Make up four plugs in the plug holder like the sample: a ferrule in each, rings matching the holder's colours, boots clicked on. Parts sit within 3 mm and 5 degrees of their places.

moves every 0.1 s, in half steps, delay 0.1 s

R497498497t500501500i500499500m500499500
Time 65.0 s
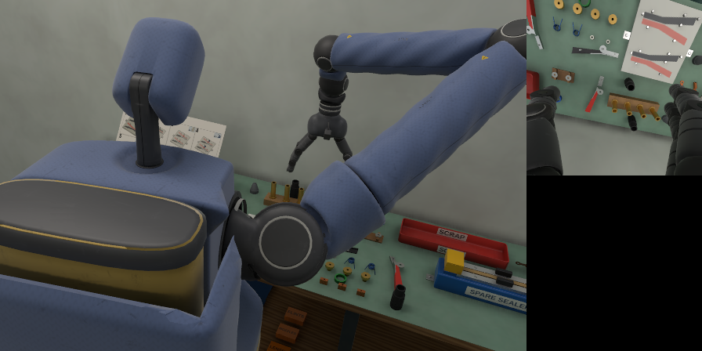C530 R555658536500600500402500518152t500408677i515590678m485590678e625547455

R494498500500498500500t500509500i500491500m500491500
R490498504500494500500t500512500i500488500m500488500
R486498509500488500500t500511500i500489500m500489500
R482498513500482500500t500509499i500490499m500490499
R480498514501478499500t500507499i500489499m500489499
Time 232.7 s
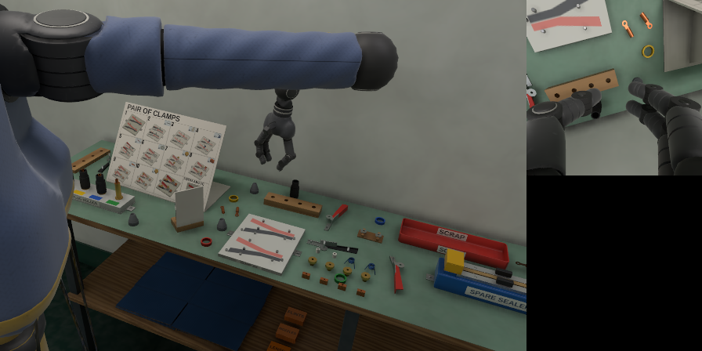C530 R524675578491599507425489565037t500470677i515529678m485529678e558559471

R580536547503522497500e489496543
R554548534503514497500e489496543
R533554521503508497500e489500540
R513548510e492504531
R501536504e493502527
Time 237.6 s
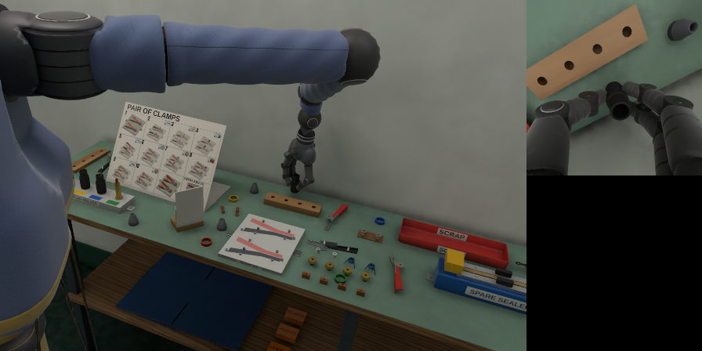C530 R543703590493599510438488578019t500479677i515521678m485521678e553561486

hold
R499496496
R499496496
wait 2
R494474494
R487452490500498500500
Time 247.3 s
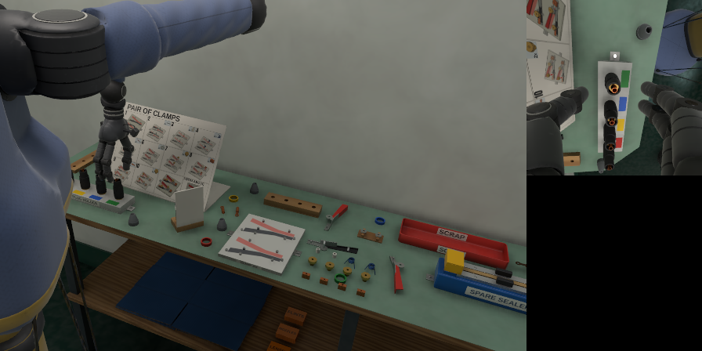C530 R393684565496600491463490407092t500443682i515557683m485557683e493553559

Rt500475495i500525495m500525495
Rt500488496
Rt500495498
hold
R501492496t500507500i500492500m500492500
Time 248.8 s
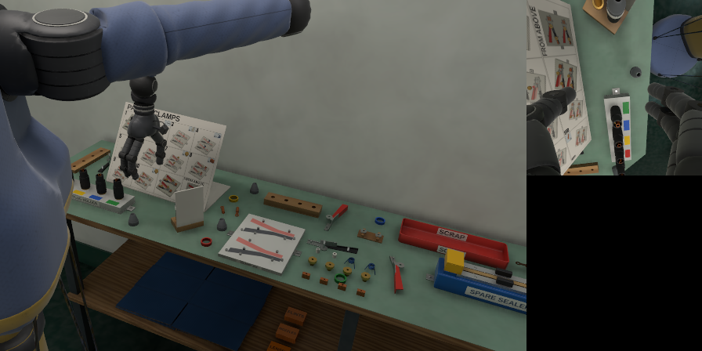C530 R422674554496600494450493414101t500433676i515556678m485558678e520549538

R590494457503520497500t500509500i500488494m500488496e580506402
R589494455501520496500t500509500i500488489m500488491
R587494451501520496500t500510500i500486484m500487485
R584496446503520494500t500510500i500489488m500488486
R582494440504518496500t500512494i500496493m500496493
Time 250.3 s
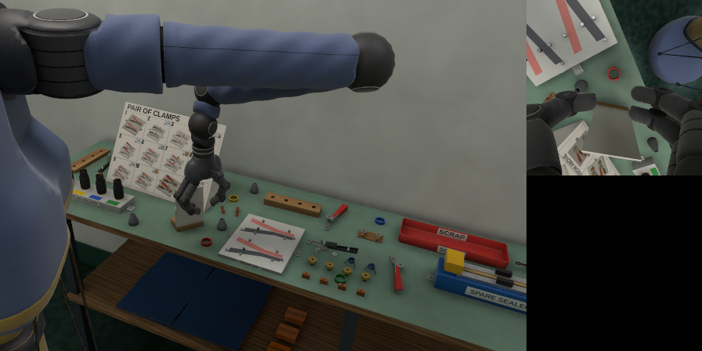C530 R471689519500600500422500437042t500466659i515530660m485531660e557560472

R504570490t500502499i500501500m500501500
R500558494
R499544496
R500530497
R500518497
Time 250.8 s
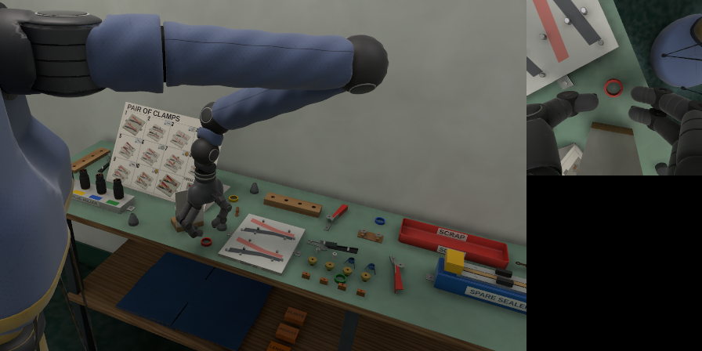C530 R472706517500600500422500437040t500468659i515530660m485531660e556563478

hold
hold
hold
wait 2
R497496500
hold
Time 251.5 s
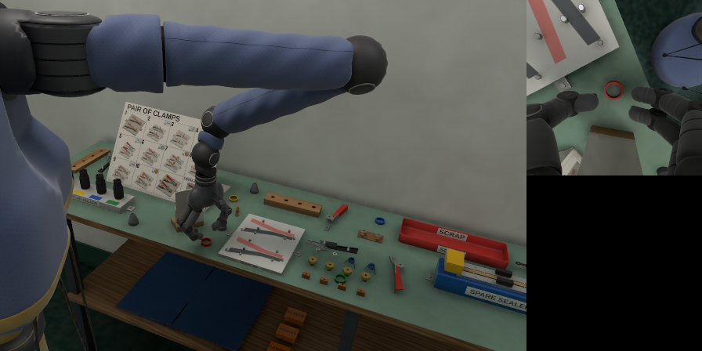C530 R472707517500600500422500437040t500468659i515530660m485531660e556563478

hold
hold
R499512499e499510499
R499526499e497514506
R499534499e494514511
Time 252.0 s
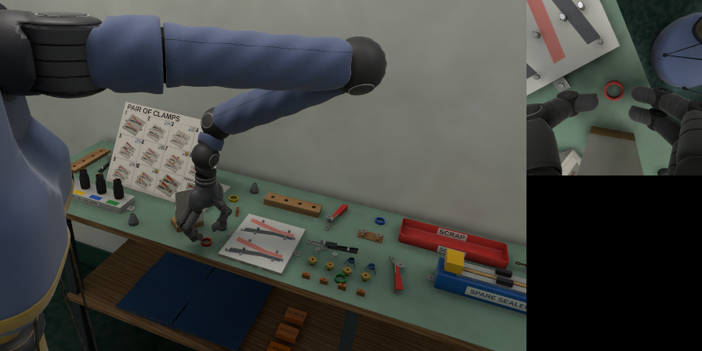C530 R472709517500600500422500437040t500468659i515531660m485531660e555564479

R497534500e494510514
R499528499e493510510
R499520499e497510503
hold
R499500499
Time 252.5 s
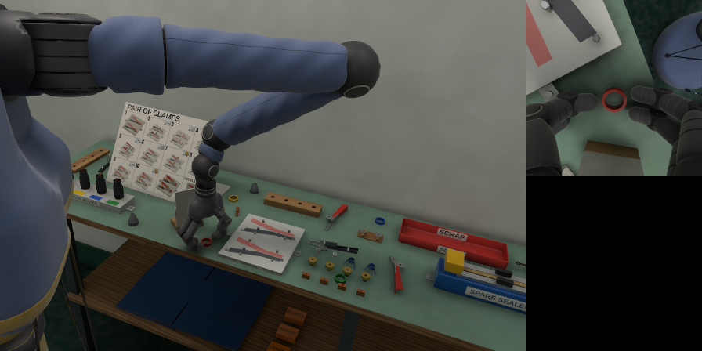C530 R471717518500600500422500437040t500468659i515531660m485531660e554567483

R500496497500502500500
hold
hold
Rt500504500i500496500m500496500
Rt500505500i500495500m500495500
Rt500505500m500495500
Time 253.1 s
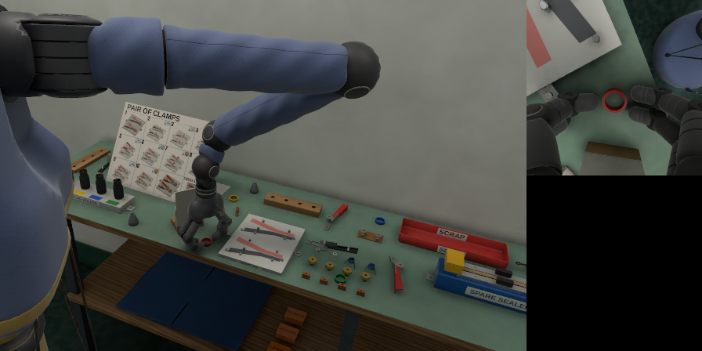C530 R472717518500600500421500438037t500469659i515529660m485529660e554567483

Rt500503500i500495500m500495500
Rt500502500i500495500m500495500
Rt500502500m500495500
Rt500503500i500495500m500495500
Rt500499500i500501500m500495500
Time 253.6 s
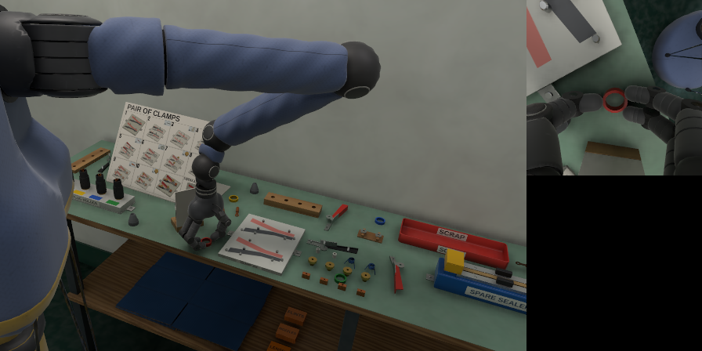C530 R472717518500600500421500438026t500474659i515522660m485522660e554567483

Rt500500499i500499500m500500499
Rt500502498i500498499m500499499
R499496499i500498499
R499486499t500503499
R497474497m500498500
R496468499i500498500
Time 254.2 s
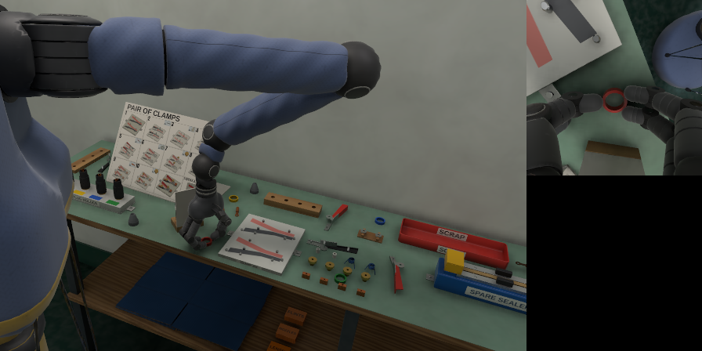C530 R472716518500600500421500438025t500474658i515522660m485521660e554567483

R497470497
R499482499m500498499
R499492499
hold
hold
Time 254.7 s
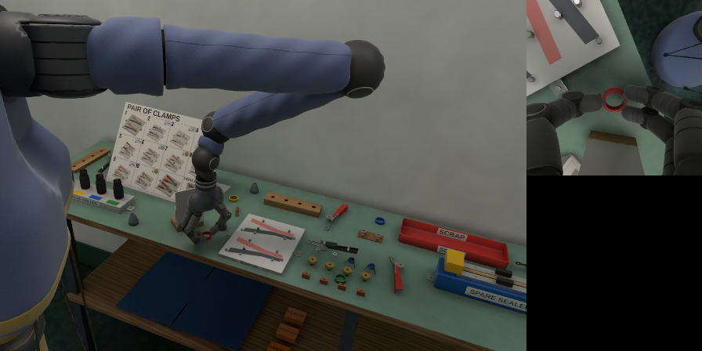C530 R472711517500600500421500438025t500474658i515522660m485521660e555566480

R497474500
R497448500i500498499
R494420500
R489398503i500497499m500498499
R480384511499498499500t500504500m500497499
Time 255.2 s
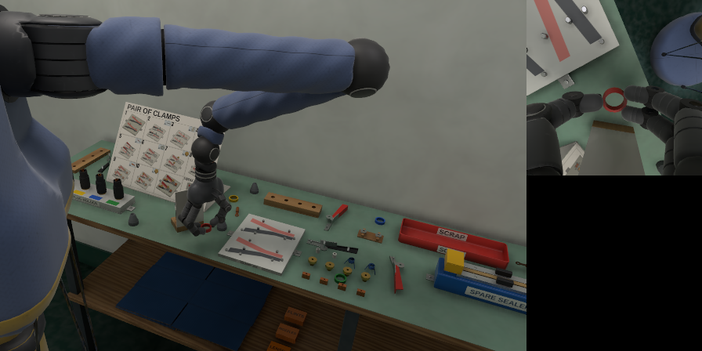C530 R471701518500600500421500438025t500474658i515522660m485521660e557564475

R472380520
R462394530499496499500
R452412537500496497500t500503499i500496498
R444438546500494497500e475486585
R434458556500494497500
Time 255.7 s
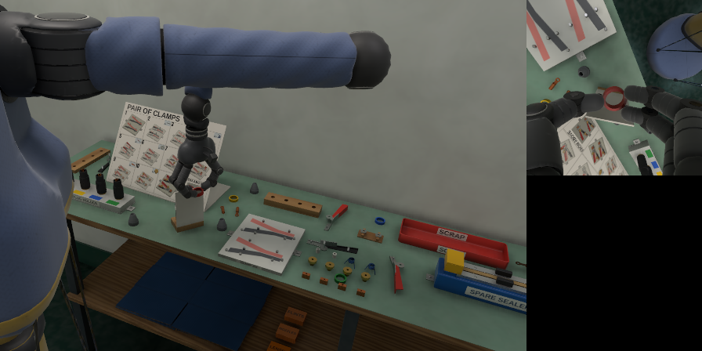C530 R464673524500600501423501436023t500475659i515522661m485520660e556560478

R421482563500492497500
R413500566500490497500
R406506564501488499500
R399506563501486499500e423498624
R396506557503486497500e415496621
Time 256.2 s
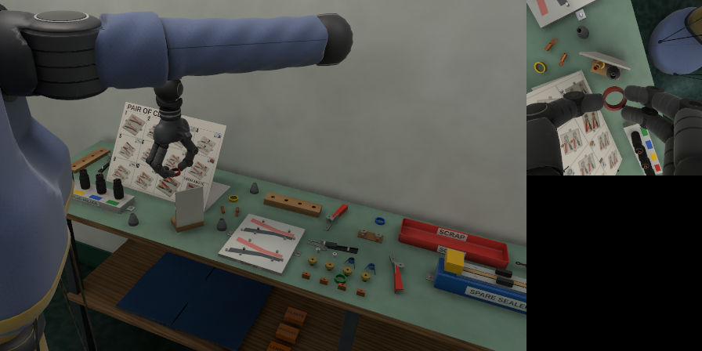C530 R443670542502600501429503430023t500475659i515522660m485520660e540558513

R393506555504486499500e407496611
R387508552504484499500
R383508550504482499500
R380510548504482499500
R379510546504484499500e386508584
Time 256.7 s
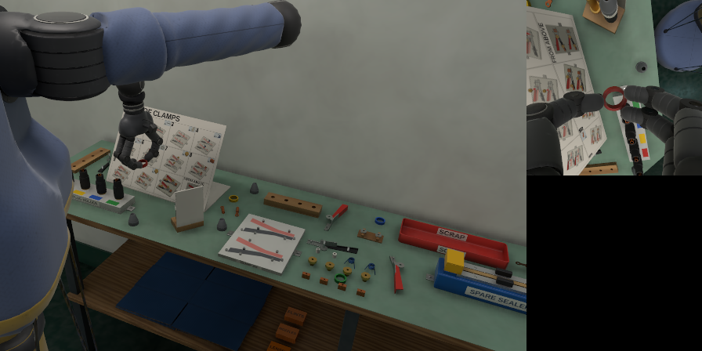C530 R414672557504600504440506420023t500475659i515522660m485520660e512558546

R379508543504484499500e383506576
R380508542504484499500e385506566
R380510539504486499500e383502559
R384508538503486500500e382476552
R387508538503486500500e387474543
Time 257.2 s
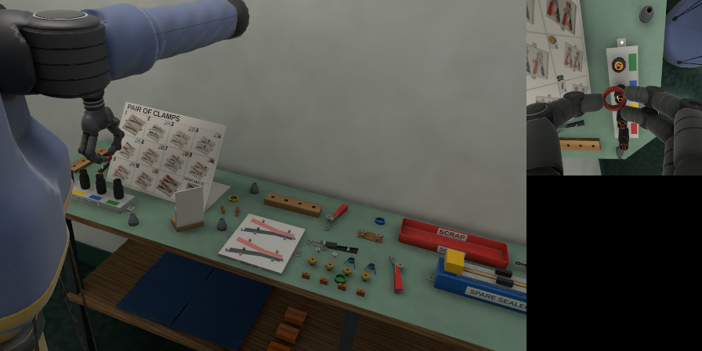C530 R381676570506600507452509413023t500475659i515522660m485520660e478559567

R384510540506488500500
R386516539504490501500e390496529
R397524533503492500500e383464525
R418530529503494500500e394458516
R444534520e432490509
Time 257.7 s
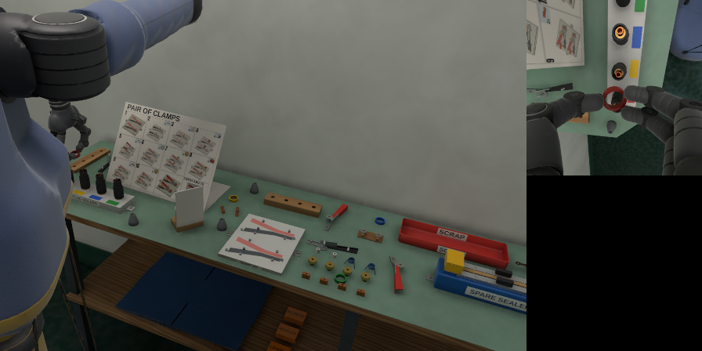C530 R351681580506599509461511408023t500475659i515522660m485520660e444552577

R469544509501498501500e468526504
R490532504
R499528499
R500512497
hold
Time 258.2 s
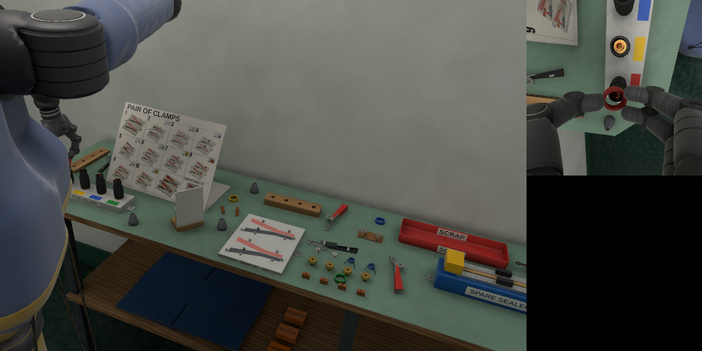C530 R343691583506599510463511408023t500475659i515522660m485520660e433554579

hold
hold
hold
hold
R500498497
hold
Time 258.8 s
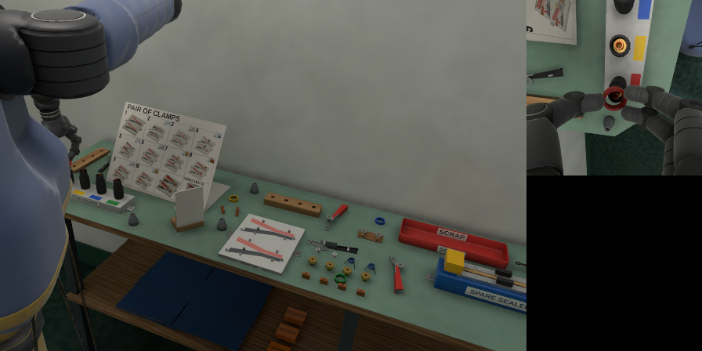C530 R343691583506599510463511408023t500475659i515522660m485520660e433554579

R499498496
hold
hold
R497496497492498506500
R497494497485498510500
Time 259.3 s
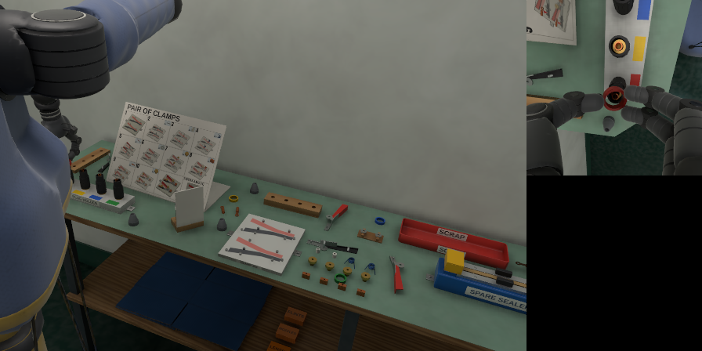C530 R343691583505599509463511408023t500475659i515522660m485520660e433554579

R499498499489500509500
R499504499
R497506497499500501500
R497504497
R497504497
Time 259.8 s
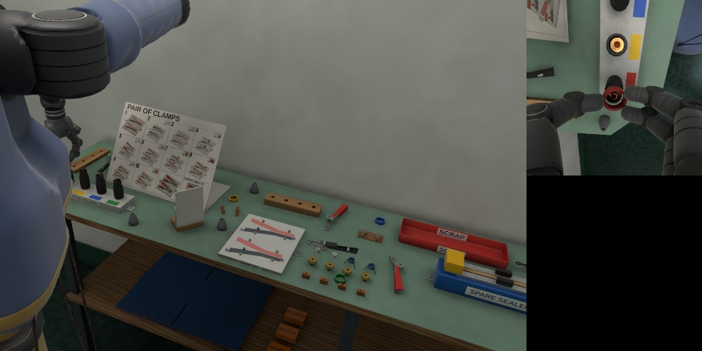C530 R343692583500600502464502407023t500475659i515522660m485520660e439557578

R500502497
R500500500
R501500501
R500502500
R499502499496500501500
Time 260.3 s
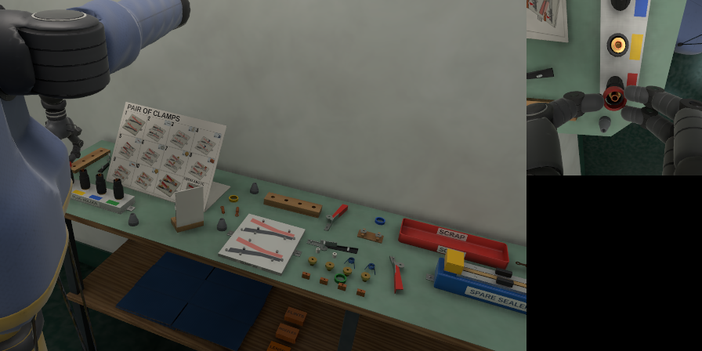C530 R343693583500600502463502407023t500475659i515522660m485520660e439558578

R499500499490500504500
R499500499486500506500
R500500500
R499500499496500501500
hold
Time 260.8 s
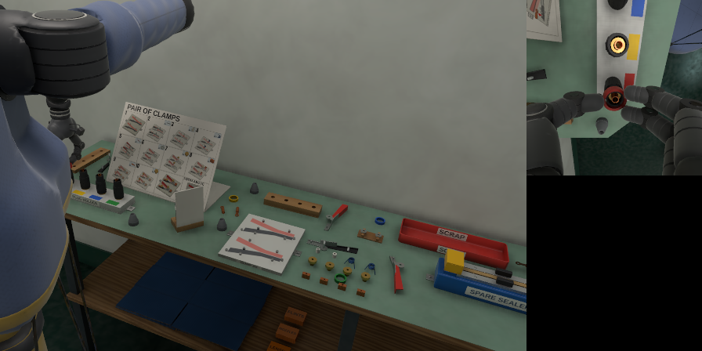C530 R343694583497600494464494407023t500475659i515522660m485520660e442560577

hold
hold
hold
R499508499494500503500
R500516500490500507500
R501518499
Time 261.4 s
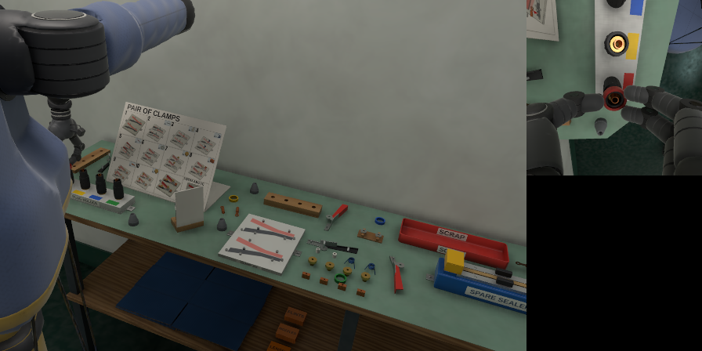C530 R343696583495599491464490407023t500475659i515522660m485520660e443561577

R499514499497500503500
R497506497
hold
R500498497
hold
